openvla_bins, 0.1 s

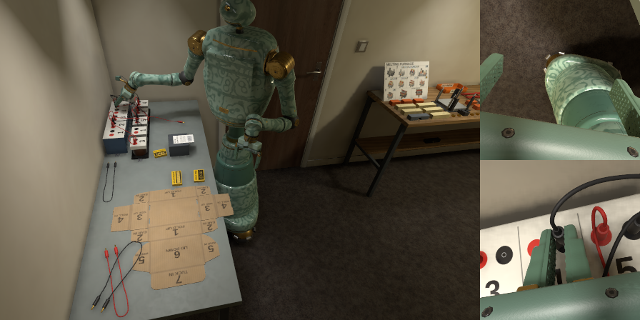R -753 -346 1738, -72 63 29, -23 -61 76, 11. L 30 7 1432, -16 85 50, -84 -38 38, 110. Base. Camera 1036, 6 -77 -64

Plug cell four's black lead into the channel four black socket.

128 129 130 128 128 128 0 128 128 128 128 128 128 255 128 128 128
